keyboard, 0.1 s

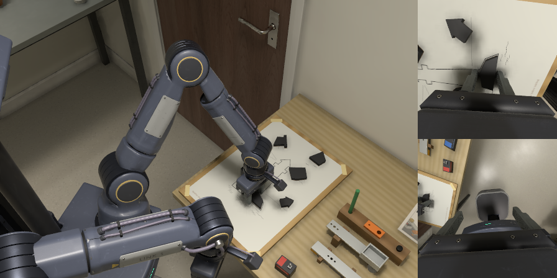R -34 920 361, 0 100 0, -38 0 -93, 110. L 80 1179 699, 0 100 0, -74 0 -67, 42. Base. Camera 1194, -4 79 61, 100 5 0

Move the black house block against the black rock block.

L> r9 w3
